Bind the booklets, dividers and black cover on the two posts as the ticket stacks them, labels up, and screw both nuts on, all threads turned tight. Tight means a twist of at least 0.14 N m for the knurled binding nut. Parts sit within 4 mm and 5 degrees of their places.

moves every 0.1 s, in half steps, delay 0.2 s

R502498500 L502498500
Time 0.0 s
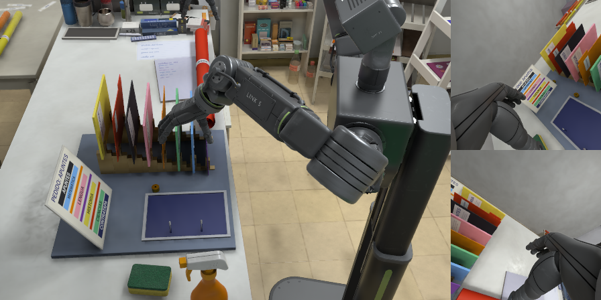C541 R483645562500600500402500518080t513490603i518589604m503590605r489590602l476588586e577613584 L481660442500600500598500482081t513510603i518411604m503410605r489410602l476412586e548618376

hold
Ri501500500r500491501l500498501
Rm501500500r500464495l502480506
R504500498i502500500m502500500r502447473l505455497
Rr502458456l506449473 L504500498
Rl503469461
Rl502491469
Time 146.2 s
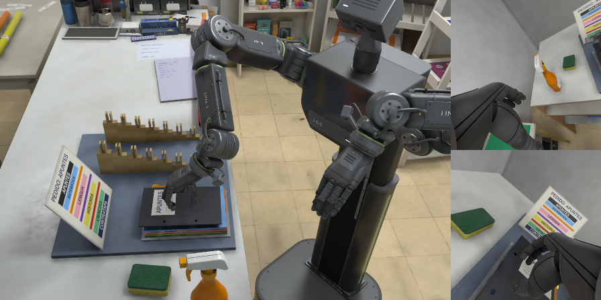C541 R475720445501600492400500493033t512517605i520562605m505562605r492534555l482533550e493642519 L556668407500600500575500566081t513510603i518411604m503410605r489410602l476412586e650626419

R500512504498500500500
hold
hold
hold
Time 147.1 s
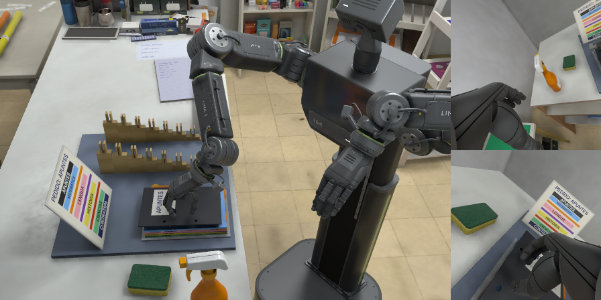C541 R475725445501600491400500493033t512517605i520562605m505562605r492534555l482533550e492646519 L556668407500600500575500566081t513510603i518411604m503410605r489410602l476412586e650626419

R504512504
R506508504
R508504505500498500500
R510504505
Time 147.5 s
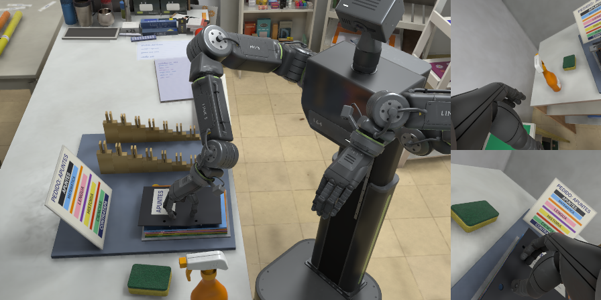C541 R475727445501600491400500493033t512517605i520563605m505562605r492534555l482533550e491647518 L556668407500600500575500566081t513510603i518411604m503410605r489410602l476412586e650626419

R509504507
R509502507500496498500i500498500
R511502507
R512502505
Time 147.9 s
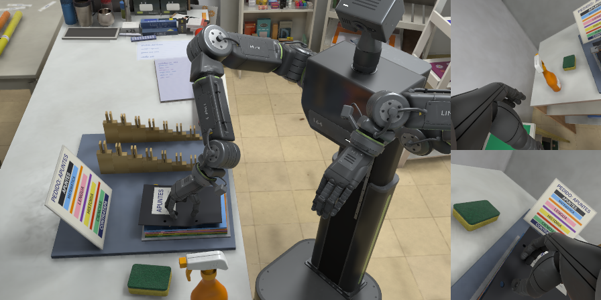C541 R476727446500600491400500492032t513517605i520563605m505562605r492534555l482533550e491646518 L556668407500600500575500566081t513510603i518411604m503410605r489410602l476412586e650626419

R512502505500498500500
R510502505500498500500
R508500505i500499500
R506500504
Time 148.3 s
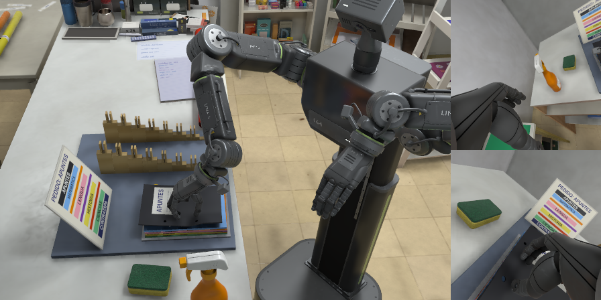C541 R478727446501600491400500490032t513517605i520562605m505562605r492534555l482533550e491646519 L556668407500600500575500566081t513510603i518411604m503410605r489410602l476412586e650626419

hold
hold
Rt500499500
hold
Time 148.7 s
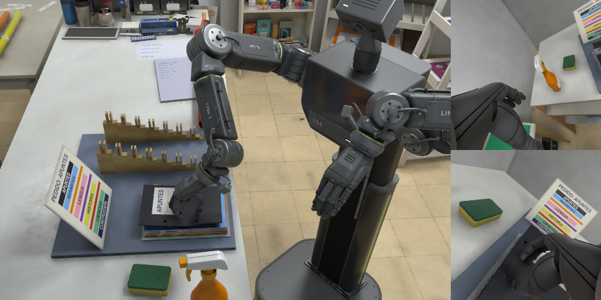C541 R479727447501600491401500490032t513517605i520561605m505562605r492534555l482533550e491646519 L556668407500600500575500566081t513510603i518411604m503410605r489410602l476412586e650626419

Rt500498499
hold
R502496502500498500500t500499500
R500492502500494500500i500501499
R498484502500490500500
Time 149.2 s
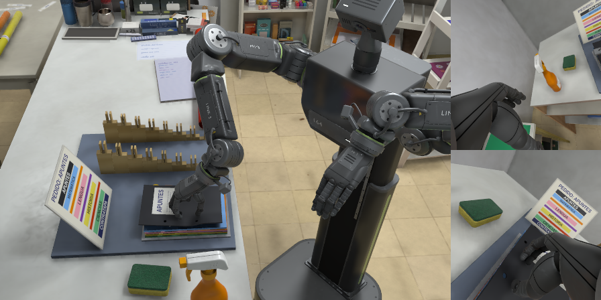C541 R479727447501600491401500490033t512516604i520561605m505562605r492534555l482533550e491646519 L556668407500600500575500566081t513510603i518411604m503410605r489410602l476412586e650626419

R496478504500484502500t500498500i500504500m500504500e490500521
R486476505500476502500t500492500i500509501m500509500e479510538
R475480506500466504500t500487500i500514501m500514500e470524550
R463488509500458504500t500485500i500515500m500515500e461540561
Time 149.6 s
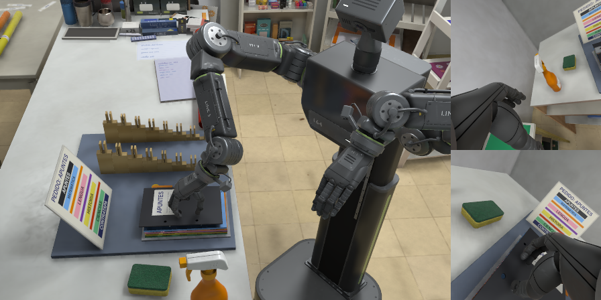C541 R478725446501600491401499484037t512515604i520564605m505564605r492534555l482533550e490646522 L556668407500600500575500566081t513510603i518411604m503410605r489410602l476412586e650626419

R453494510498454504500t500489500e463540565
R447496512498452504500
R445498512498450506500
R445498512498448506500e477534558
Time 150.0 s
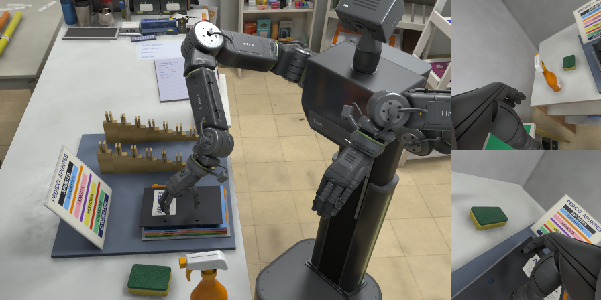C541 R472723447501600491408498462068t512499604i520580605m505580605r492534555l482533550e484651532 L556668407500600500575500566081t513510603i518411604m503410605r489410602l476412586e650626419

R445498512498448506500e479538555
R445498512500448506500
R445498512500448506500
R445498512498448506500
